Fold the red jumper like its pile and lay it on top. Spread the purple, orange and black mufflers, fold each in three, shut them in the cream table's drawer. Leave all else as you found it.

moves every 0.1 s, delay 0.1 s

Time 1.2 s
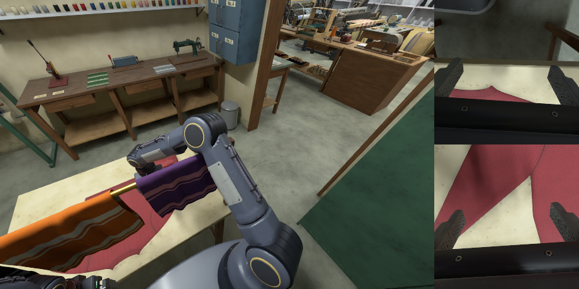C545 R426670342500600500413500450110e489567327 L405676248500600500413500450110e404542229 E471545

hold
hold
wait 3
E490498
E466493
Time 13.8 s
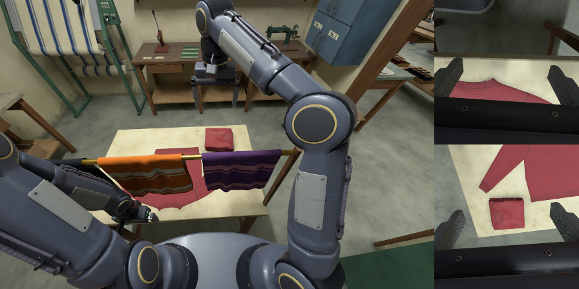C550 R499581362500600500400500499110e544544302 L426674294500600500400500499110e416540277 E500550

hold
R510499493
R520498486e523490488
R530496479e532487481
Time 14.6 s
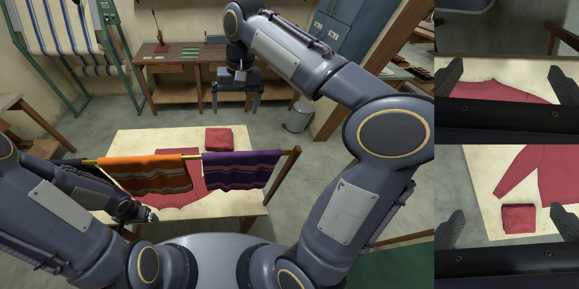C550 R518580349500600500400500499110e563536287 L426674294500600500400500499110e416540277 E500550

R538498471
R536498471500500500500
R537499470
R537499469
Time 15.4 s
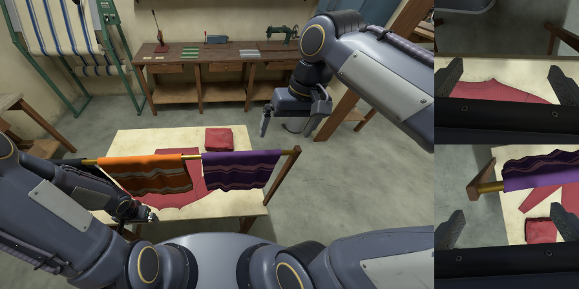C550 R550580323500600501400500499110e581534252 L426674294500600500400500499110e416540277 E500550

R536502466
R534503467
R530503469
R525505472
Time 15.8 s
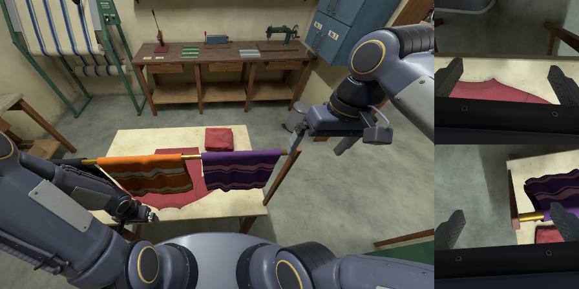C550 R564581310500600501400500499110e583537235 L426674294500600500400500499110e416540278 E500550

R521508475
R519519476
R518532477
R515543480
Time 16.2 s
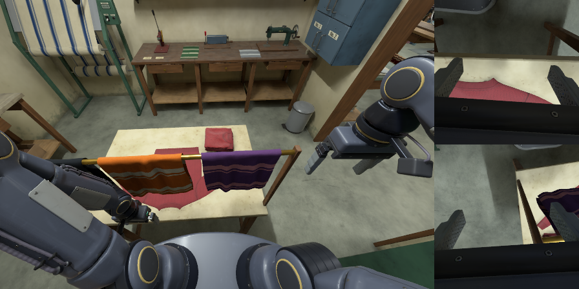C550 R573590300500600500400500499110e583541223 L426674294500600500400500499110e416540278 E500550

R511547484
R506548490
R502544496
R501543499
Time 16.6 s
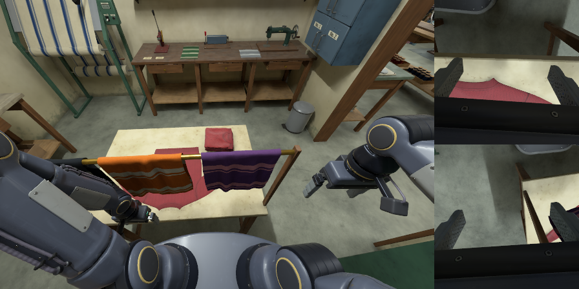C550 R576610296500600500400500499110e582542218 L426674294500600500400500499110e416540278 E500550

R500544499
R500543499
R500544499
R500545499
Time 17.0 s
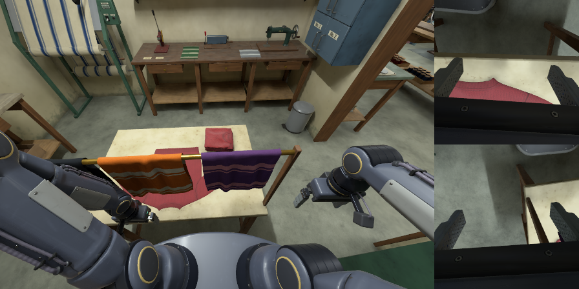C550 R576629296500600500400500499110e581539224 L426674294500600500400500499110e416540278 E500550

R500545500
R500546500
R500545499
R500535499
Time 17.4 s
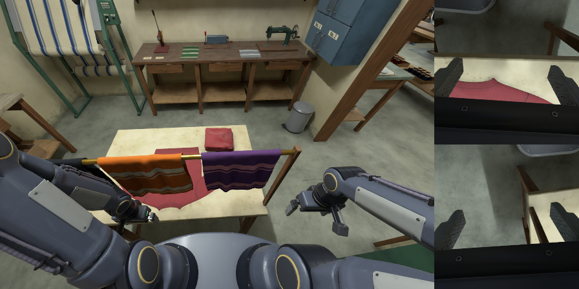C550 R576649295500600500400500499110e580534241 L426674294500600500400500499110e416540278 E500550

R500524499
R500512499
hold
hold
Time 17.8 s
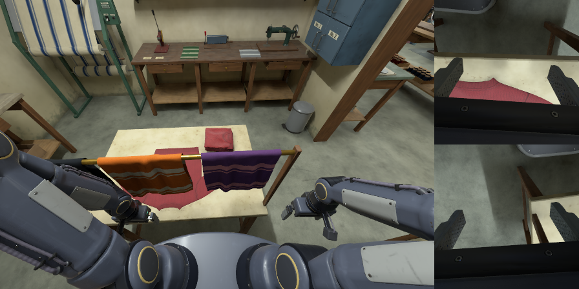C550 R576656295500600500400500499110e580533250 L426674294500600500400500499110e416540277 E500550

hold
hold
R500500500
hold
R499500500
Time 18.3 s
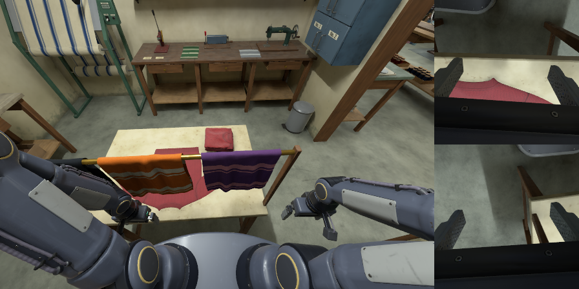C550 R576656295500600500400500499110e580533250 L426674294500600500400500499110e416540278 E500550

hold
hold
hold
B497503501
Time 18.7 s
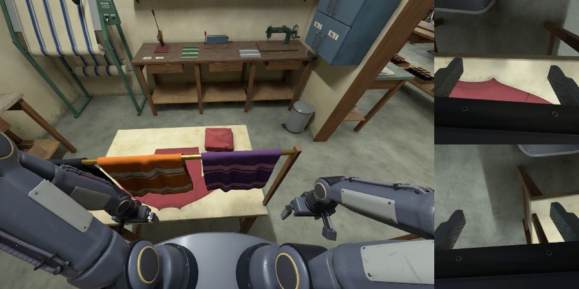C550 R576656296500600500400500499110e580533250 L426674294500600500400500499110e416540278 E500550

B490510503
B479520506
R498498497 B469530509
B463537511
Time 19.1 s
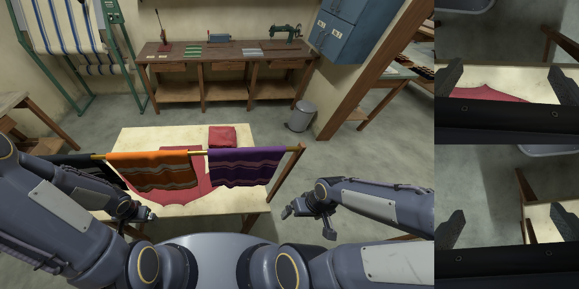C550 R575656295500600500400500499110e581533250 L425674293500600500400500499110e417540278 E500550

B460540512
B460539512
B462536511
B470530509
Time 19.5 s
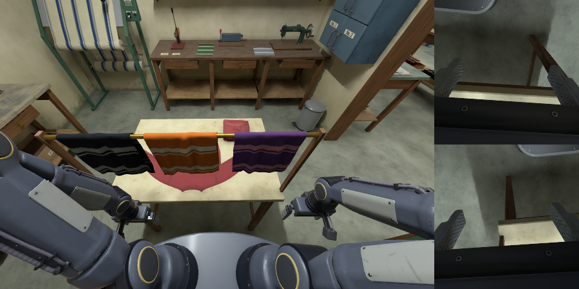C550 R576656296500600500400500499110e581533250 L426675294500600500400500499110e417540278 E500550

B479521506
B490510503
B498507501
B501513500
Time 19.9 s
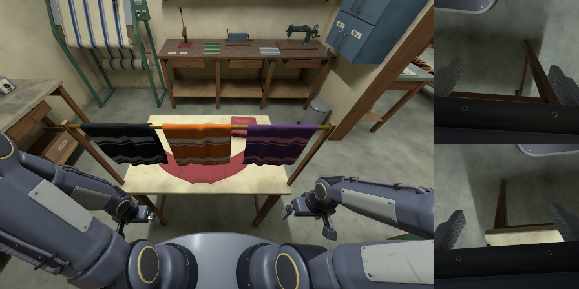C550 R576656296500600500400500499110e580533251 L426674294500600500400500499110e416540278 E500550

B501524499
B500536500
B500545500
B500554500
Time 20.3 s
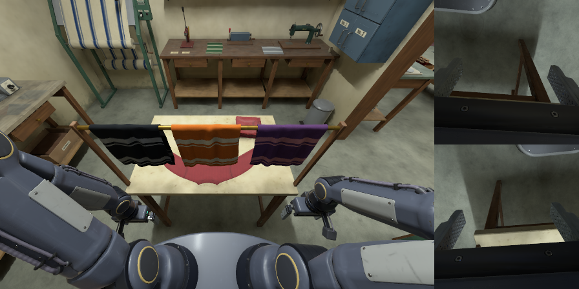C550 R575656296500600500400500499110e582533250 L425674294500600500400500499110e418540278 E500550

B500560500
B500565500
B500567500
B500569500
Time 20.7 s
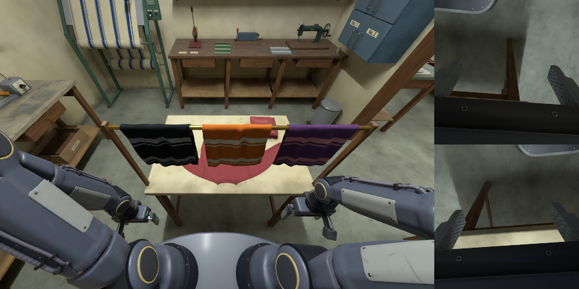C550 R576656296500600500400500499110e580533250 L426674294500600500400500499110e416540278 E500550

B500568501
B500564501
B500560500
B500556500
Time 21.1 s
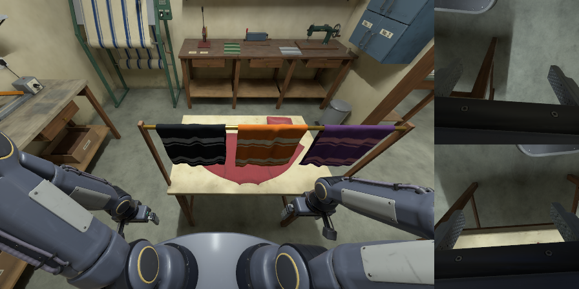C550 R576656296500600500400500499110e580533250 L426674294500600500400500499110e416540277 E500550

B500547500
B500538500
B500528500
B500518500
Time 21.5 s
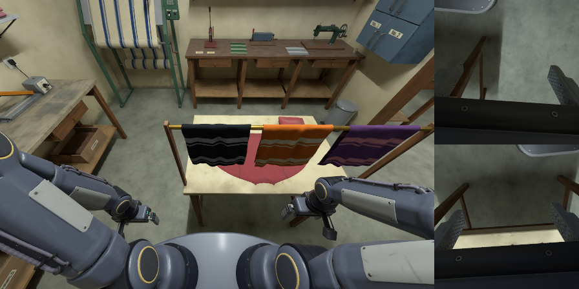C550 R576656296500600500400500499110e581533250 L426675294500600500400500499110e417540278 E500550

B500508499
B500507495
B500514488
B500526480
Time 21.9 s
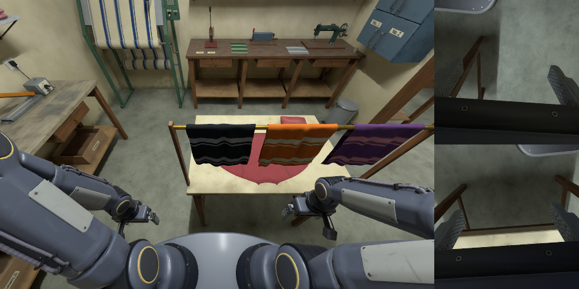C550 R575656296500600500400500499110e579533250 L425674294500600500400500499110e415540277 E500550

B501536472
B502545464
B502551459
B502559453
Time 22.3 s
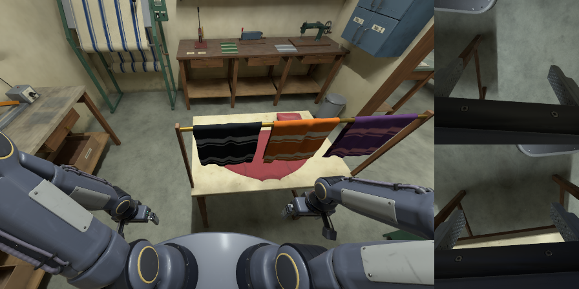C550 R575656296500600500400500499110e580533250 L425674294500600500400500499110e416540278 E500550

B503564448
B503567447
B503570444
B503568446
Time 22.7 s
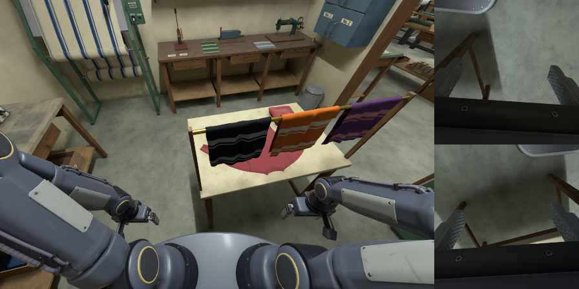C550 R576656296500600500400500499110e581533250 L426674294500600500400500499110e417540278 E500550

B504567446
B504565448
B503558454
B502554458
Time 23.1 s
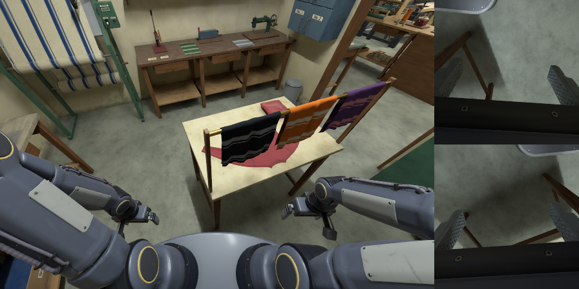C550 R576656296500600500400500499110e581533250 L426675294500600500400500499110e417540278 E500550

B501546463
B501537470
B501527478
B500517487
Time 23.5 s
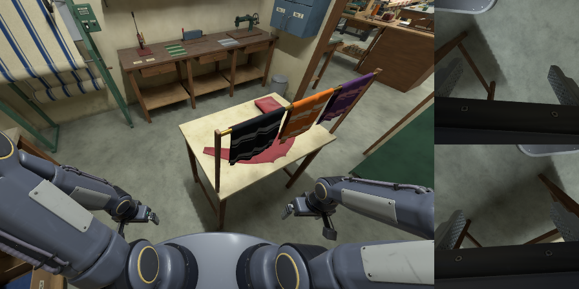C550 R576656296500600500400500499110e581533250 L426675294500600500400500499110e417540278 E500550

hold
hold
hold
hold
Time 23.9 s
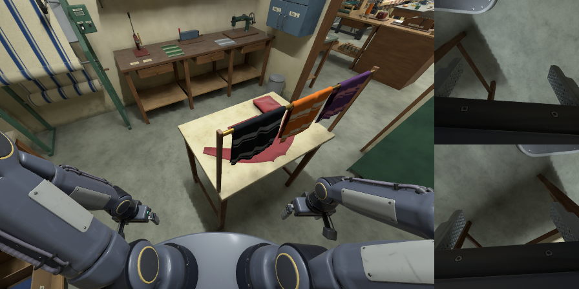C550 R576656296500600500400500499110e580533250 L425674294500600500400500499110e416540278 E500550

hold
hold
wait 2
B500503498
B500508494
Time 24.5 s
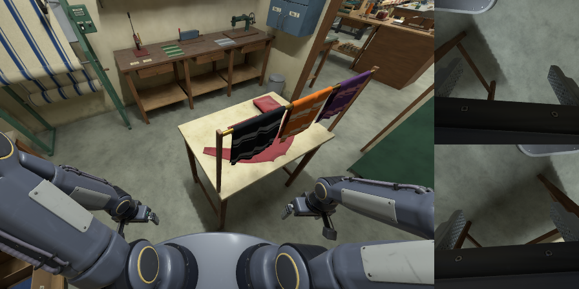C550 R576656296500600500400500499110e580533250 L426674294500600500400500499110e416540278 E500550

B500513489
B500518485
B501524481
B501528478
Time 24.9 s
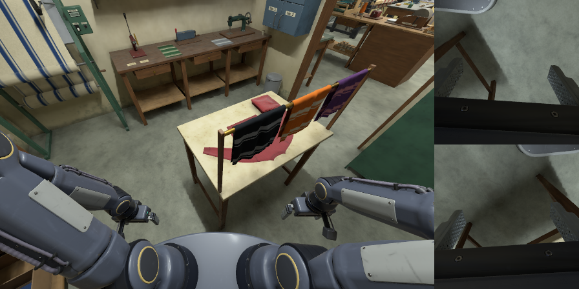C550 R575656296500600500400500499110e578533250 L425674294500600500400500499110e414540278 E500550

B501533474
B501538470
B501543466
B501546463
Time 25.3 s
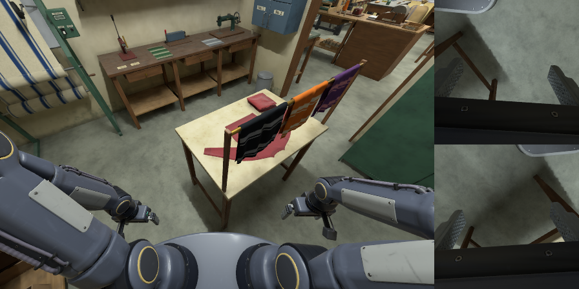C550 R576656296500600500400500499110e578533249 L425674294500600500400500499110e414540279 E500550

B502551459
B502554457
B502558453
B503561451
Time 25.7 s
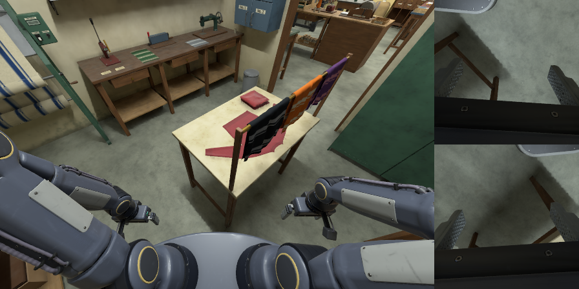C550 R576656296500600500400500499110e577533249 L425674294500600500400500499110e413540279 E500550

B503565448
B503567447
B504571444
B504570444
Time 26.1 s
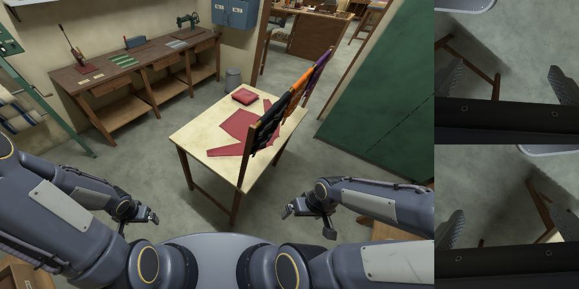C550 R576656296500600500400500499110e577533249 L426674294500600500400500499110e413540280 E500550

B504573441
B504574440
B504575440
B504577439
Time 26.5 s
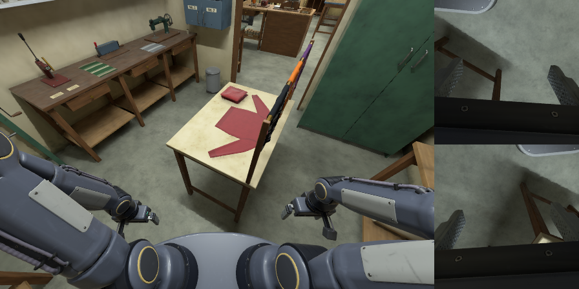C550 R576656296500600500400500499110e576533249 L426674294500600500400500499110e413540280 E500550

B504577439
B504576439
B504575440
B504574440
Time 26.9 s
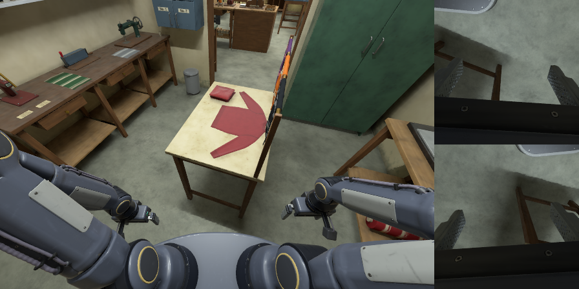C550 R576656296500600500400500499110e577533249 L426674294500600500400500499110e413540280 E500550

B504573442
B504572443
B504569445
B503567446
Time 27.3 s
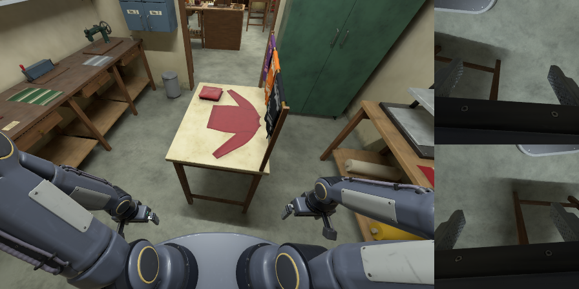C550 R576656296500600500400500499110e577533249 L426674294500600500400500499110e413540280 E500550

B503563449
B503561451
B503559453
B502555457
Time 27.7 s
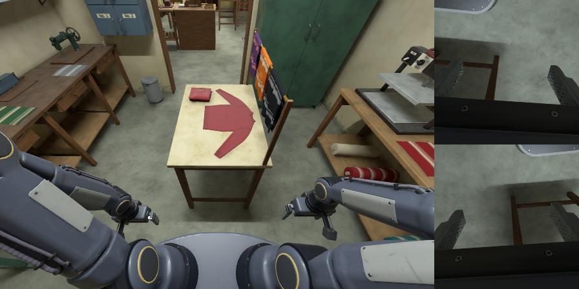C550 R576656296500600500400500499110e580533250 L426674294500600500400500499110e416540278 E500550

B502550460
B501547462
B501543466
B501539469
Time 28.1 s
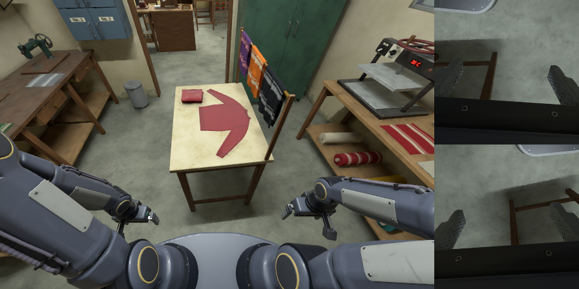C550 R576656296500600500400500499110e578533249 L426675294500600500400500499110e415540278 E500550

B501534472
B501529476
B501523482
B500519485
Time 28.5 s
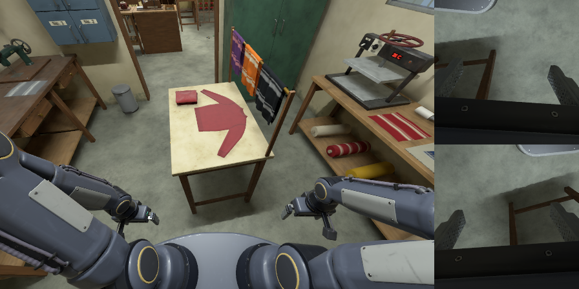C550 R576656296500600500400500499110e581533250 L426675294500600500400500499110e417540278 E500550

B500513489
B500509493
hold
hold
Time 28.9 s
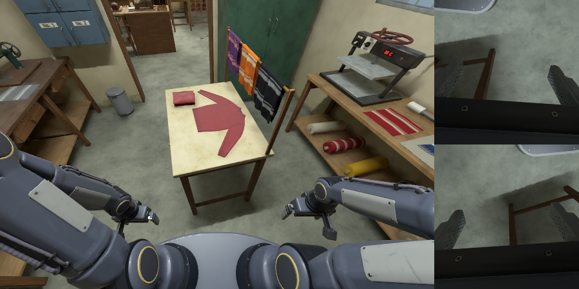C550 R576656296500600500400500499110e580533250 L426675294500600500400500499110e416540278 E500550

hold
hold
hold
hold
B500503498
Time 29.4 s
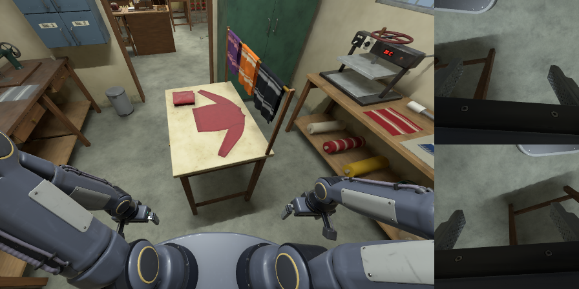C550 R576656296500600500400500499110e580533250 L426674294500600500400500499110e416540278 E500550

B500508493
B500514489
B500519485
B501524480
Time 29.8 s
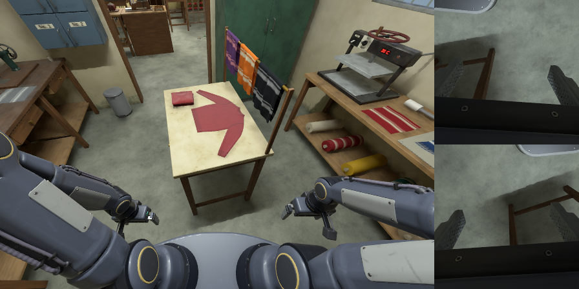C550 R575656296500600500400500499110e579533250 L425674294500600500400500499110e415540278 E500550

B501529476
B501534472
B501538468
B501543464
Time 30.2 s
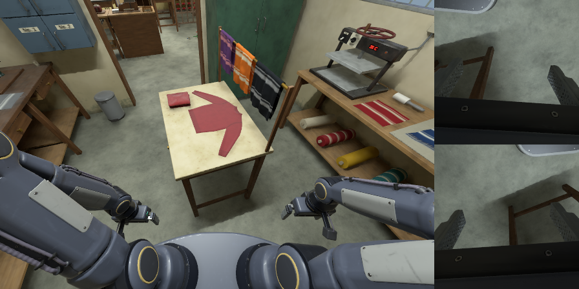C550 R576656296500600500400500499110e578533249 L425674294500600500400500499110e414540279 E500550

B501548461
B502551458
B503555455
B503560450
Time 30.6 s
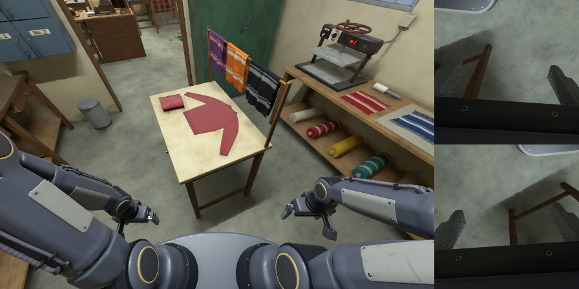C550 R576656296500600500400500499110e577533249 L425674294500600500400500499110e413540279 E500550

B503563448
B503565446
B503568444
B503570442
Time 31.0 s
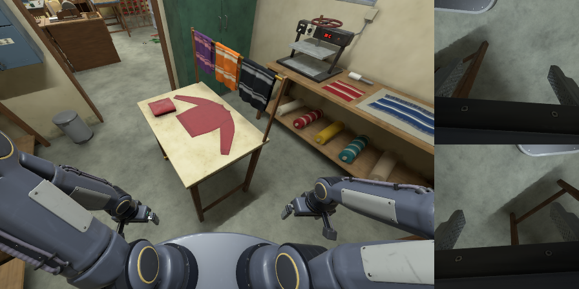C550 R576656296500600500400500499110e577533249 L426674294500600500400500499110e413540280 E500550

B504573440
B504574440
B504575439
B504574439
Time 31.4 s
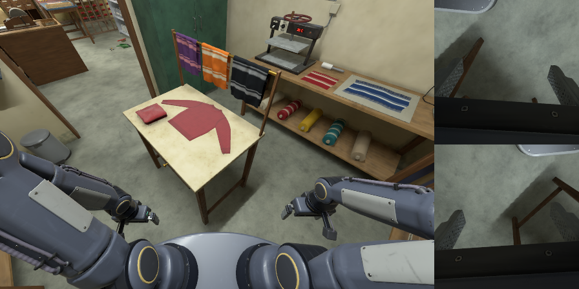C550 R576656296500600500400500499110e577533249 L426674294500600500400500499110e414540280 E500550

B505576436
B505577436
B504574439
B504574439
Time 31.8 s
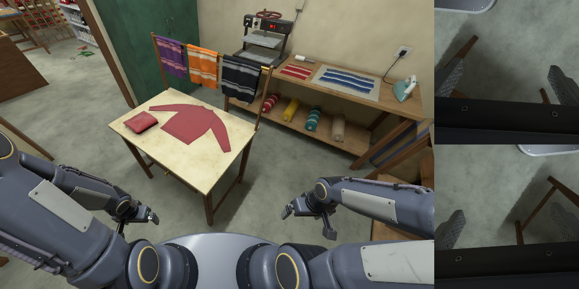C550 R576656296500600500400500499110e577533249 L426675294500600500400500499110e414540280 E500550

B504575438
B504572441
B504570443
B504569443
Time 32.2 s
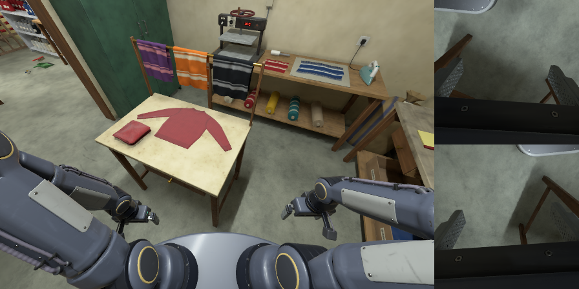C550 R576656296500600500400500499110e577533249 L426674294500600500400500499110e414540280 E500550

B503566445
B503563448
B502558453
B502555455
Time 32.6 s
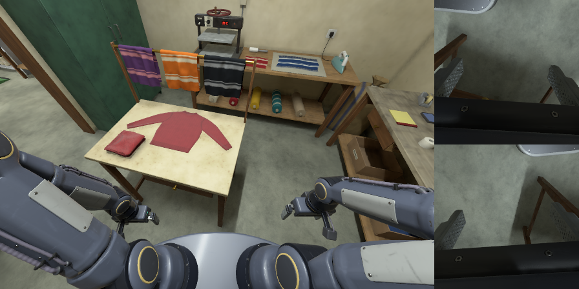C550 R576656296500600500400500499110e578533249 L426674294500600500400500499110e414540279 E500550

B502550458
B502547460
B502543464
B501538469
